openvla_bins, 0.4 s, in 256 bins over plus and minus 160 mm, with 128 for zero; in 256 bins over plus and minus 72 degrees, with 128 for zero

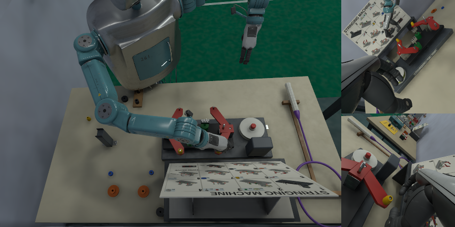R 172 137 804, 11 45 88, 98 9 -17, 19, tips 16 23 106, 17 71 107, 7 44 74. L 318 -252 908, 9 47 88, 15 -88 46, 40, tips 15 -19 124, 24 -74 125, 6 -74 125. Base. Camera 972, -9 -47 -88

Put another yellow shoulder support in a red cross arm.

59 126 134 127 125 122 50 128 128 128 128 128 128 128 128 128 128 128 128 128 128 128 107 128 128 128 128 128 128 128 128 128 128 128 128
